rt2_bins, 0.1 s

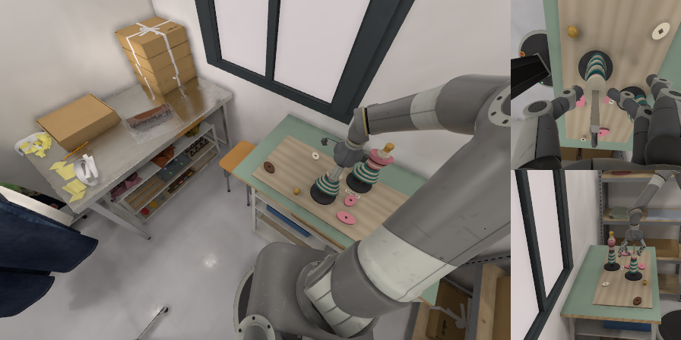R 507 -70 195, 0 0 -100, 92 -38 0, 44, tips 0 -35 176, 30 95 176, 0 32 178, -30 98 176. Base. Camera 10 170 869, 55 11 -83, 19 -98 0

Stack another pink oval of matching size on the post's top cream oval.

0 128 128 128 128 128 128 172 128 128 128 128 139 122 128 129 128 128 138 122 128 128 128
